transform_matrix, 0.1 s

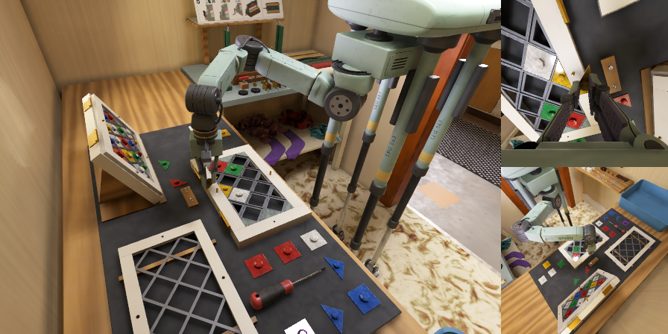R 689 -22 88, 1 0 -100, 94 -35 1, 13. Base. Camera 887 592 622, -38 -69 -61, -89 46 3
matrix: 0.346 0.938 0.007 0.689 0.938 -0.346 -0.001 -0.022 0.002 0.007 -1.000 0.088; gripper: 0.013
base: 0.000 0.000 0.000

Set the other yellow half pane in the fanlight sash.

matrix: 0.065 0.998 -0.004 0.636 0.998 -0.065 0.007 -0.036 0.007 -0.004 -1.000 0.088; gripper: 0.000
